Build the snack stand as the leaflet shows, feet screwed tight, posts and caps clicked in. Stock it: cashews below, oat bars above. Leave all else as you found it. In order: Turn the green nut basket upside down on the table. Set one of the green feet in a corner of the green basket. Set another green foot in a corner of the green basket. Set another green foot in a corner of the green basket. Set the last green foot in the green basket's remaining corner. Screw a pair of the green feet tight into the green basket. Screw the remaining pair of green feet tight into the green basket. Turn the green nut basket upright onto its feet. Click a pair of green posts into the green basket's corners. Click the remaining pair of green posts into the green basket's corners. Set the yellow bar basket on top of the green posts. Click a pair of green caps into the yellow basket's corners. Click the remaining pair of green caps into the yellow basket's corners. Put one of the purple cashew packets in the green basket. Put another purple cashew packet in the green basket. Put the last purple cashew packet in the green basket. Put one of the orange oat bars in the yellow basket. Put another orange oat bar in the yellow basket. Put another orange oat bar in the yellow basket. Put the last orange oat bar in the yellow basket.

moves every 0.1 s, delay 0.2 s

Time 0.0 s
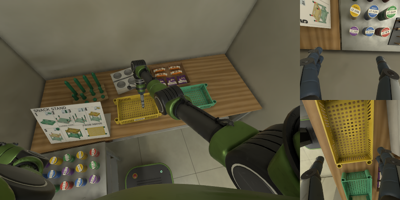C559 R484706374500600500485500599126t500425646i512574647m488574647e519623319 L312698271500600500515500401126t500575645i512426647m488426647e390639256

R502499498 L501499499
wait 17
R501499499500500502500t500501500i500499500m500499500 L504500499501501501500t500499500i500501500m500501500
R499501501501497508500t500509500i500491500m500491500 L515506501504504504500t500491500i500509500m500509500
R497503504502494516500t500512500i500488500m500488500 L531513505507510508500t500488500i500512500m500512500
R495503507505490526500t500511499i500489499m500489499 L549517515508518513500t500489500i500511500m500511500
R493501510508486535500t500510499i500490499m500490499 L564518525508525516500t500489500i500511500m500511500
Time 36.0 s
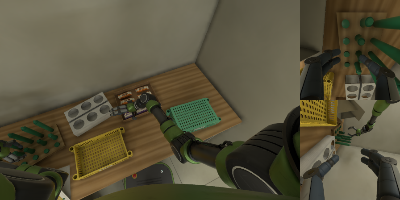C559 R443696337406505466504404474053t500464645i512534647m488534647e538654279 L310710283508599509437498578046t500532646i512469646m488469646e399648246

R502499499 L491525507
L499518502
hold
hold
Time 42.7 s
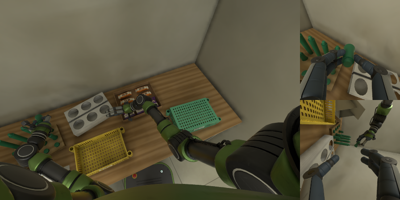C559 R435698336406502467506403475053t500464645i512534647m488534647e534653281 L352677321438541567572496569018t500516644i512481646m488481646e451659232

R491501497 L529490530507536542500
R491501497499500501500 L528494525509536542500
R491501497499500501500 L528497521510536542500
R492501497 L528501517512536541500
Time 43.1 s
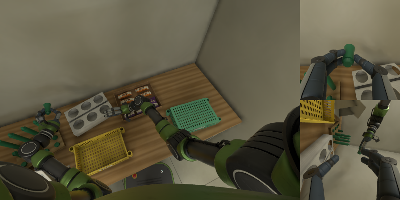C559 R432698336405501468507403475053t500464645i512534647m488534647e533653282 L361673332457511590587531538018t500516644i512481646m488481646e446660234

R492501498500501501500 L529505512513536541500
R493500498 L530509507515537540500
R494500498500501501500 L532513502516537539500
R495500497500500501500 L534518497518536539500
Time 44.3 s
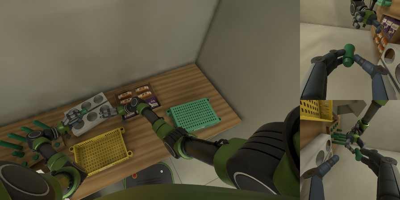C559 R427699334405499469509403476053t500464645i512534647m488534647e530651283 L398693330579486560506599515018t500516645i512481646m488481646e422656249

hold
L506504497
hold
L501499499500500501500
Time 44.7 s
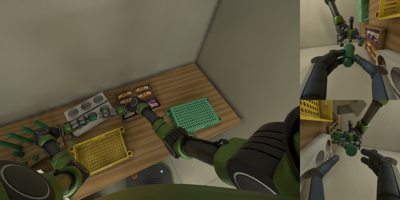C559 R426699334405499469509403476053t500464645i512534647m488534647e529651283 L405699327588496547492597522018t500516645i512481646m488481646e424656250

hold
hold
hold
R495500497500499502500
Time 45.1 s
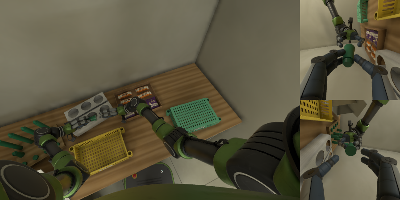C559 R426699334405499469509403476053t500464645i512534647m488534647e530651283 L405699327588497546492597522018t500516645i512481646m488481646e424656250

R487500496499498502500
R478499493499497503500
R472499491499497502500t500504500i500496500m500496500
R474499491500497502500t500505500i500495500m500495500
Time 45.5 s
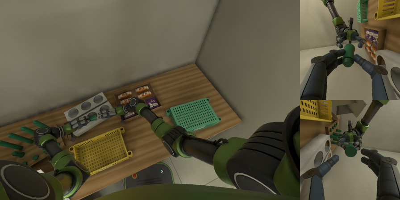C559 R423699334406497467511403477053t500464645i512534647m488534647e527650286 L405699327588497547492597522018t500516645i512481646m488481646e424656250

R478499491t500505500i500495500m500495500
Rt500505500i500495500m500495500 L502499499
R494498496t500505500i500495500m500495500
Rt500505500i500495500m500495500
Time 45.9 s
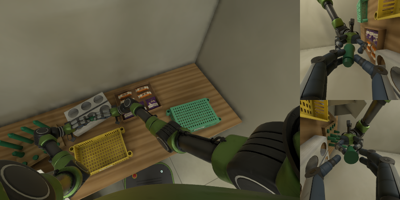C559 R415699331407495465514404477042t500470645i512529647m488529647e521646289 L405699327588497547492597522018t500516645i512481646m488481646e424656249

Rt500505500i500495500m500495500
Rt500505500i500495500m500495500
Rt500505500i500495500m500495500
Rt500505500i500495500m500495500
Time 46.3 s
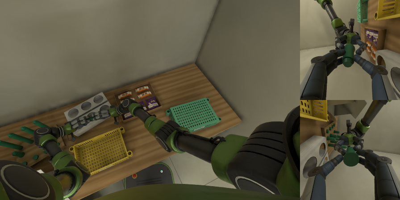C559 R414699331407495465514404477030t500476645i512523647m488523647e521646289 L405699327588497547492597522018t500516645i512481646m488481646e424656250

Rt500505500i500495500m500495500 Lt500486495i500514495m500514495
Rt500501500i500499500m500499500 Lt500495499i500505499m500505499
Rt500508497i500493498m500493498 Lt500501500i500499500m500499500
Rt500517493i500487495m500486495 Lt500502500i500498500m500498500
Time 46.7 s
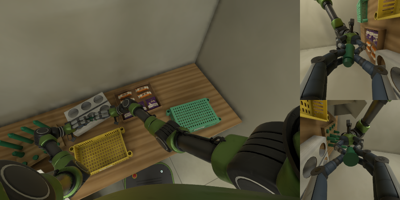C559 R414699331407495465514404477024t500480646i512520647m488520647e521646289 L405699327588497547492597522019t500517645i512481646m488481646e424656249

Rt500522490i500482493m500482493 Lt500502499i500497500m500497500
Lt500503499i500496500m500496500
Rt500521491i500482493m500481493 Lt500513500i500489500m500489500
Rt500520491i500481493 Li500491500m500492500
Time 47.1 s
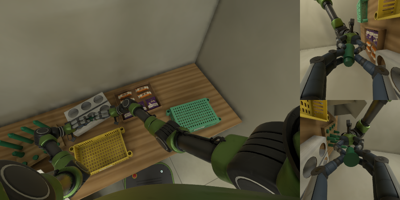C559 R414699331407495465514404477020t500482644i512519646m488519646e521646289 L405699327588497547492597522025t500520645i512478646m488477646e424656249

hold
hold
hold
hold
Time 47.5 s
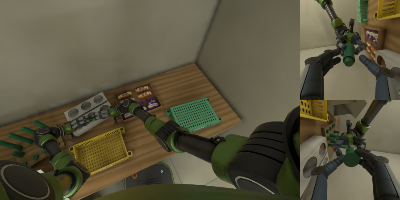C559 R414699331407495465513404477020t500482644i512519646m488519646e521646289 L405699327588497547492597522046t500532645i512469646m488470647e424656250

R508499502 L494499496
R518500505501500499500 L485500491500499501500
R534500509504498495500 L468501485497497505500
R548500512509495491500 L454502479494493511500
R562499516514491486500 L441502474490489518500
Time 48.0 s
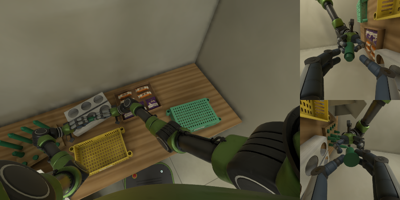C559 R419700332407497464512404476020t500482644i512519646m488519646e524648288 L401700325588498548490597522046t500532645i512469646m488470647e422656250

R571500517518488482500 L433503470487486523500
R576500518520487479500 L429503469485484525500
R577500518521486478500 L427503469484484526500
R577500518522486477500 L426503469484483527500
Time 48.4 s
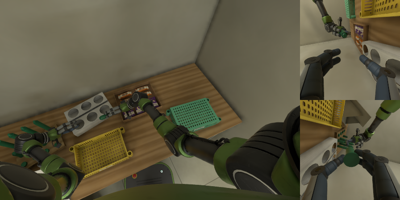C559 R439700338413520456499408460020t500482644i512519646m488519646e533652284 L380701317579523558468594507046t500532645i512469646m488470647e419656247

R577500518522486477500 L425504470484483527500
R577500517522486477500 L425504470484483528500
R577500517522485477500 L426504470484483528500
R577500516522485477500 L427504470484483528500
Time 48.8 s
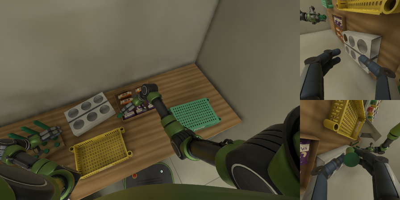C559 R464701344429552453486423438020t500482644i512519646m488519646e539654281 L356704307556553563443580482046t500532645i512469646m488470647e416655246

R577500517522485477500 L427504471485483528500
R577501516522485477500 L427504471485483528500
R577501516522485476500 L427505472484483528500
R577501516522485476500 L427505472484483528500
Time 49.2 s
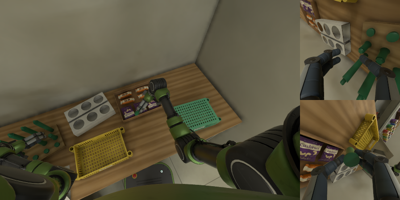C559 R489702350452578459480445419018t500483644i512518646m488518646e543656278 L331706298525576560428556458046t500532645i512469646m488470647e413654245

R576502516522486476500 L427505472484483528500
R576502516522486477500 L427505472484483528500
R574503515522486477500 L430507474485484527500
R565508512519487480500t500518493 L442513479487487523500
